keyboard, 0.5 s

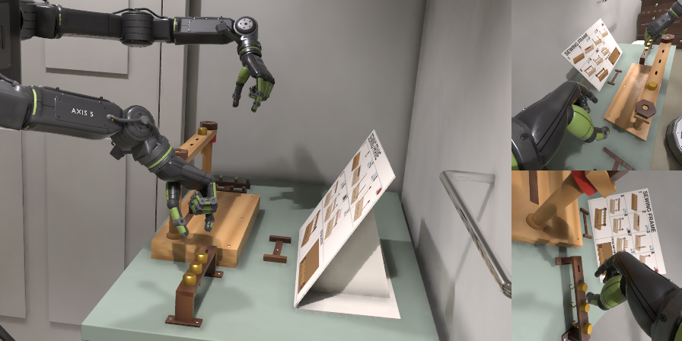R -83 426 1175, 25 92 -31, 78 0 63, 22, tips 15 21 125, 15 72 125, 6 44 75, -10 40 66, -21 39 60. L -8 278 1718, -25 94 -23, -68 0 74, 37, tips 15 -11 124, 15 -82 125, 6 -44 74, -10 -40 66, -21 -39 59. Base. Camera 547, 2 25 97, 100 -7 0

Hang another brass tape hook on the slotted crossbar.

R> d8 f38 s11 x4 thumb 0 4 1 index 0 -3 0
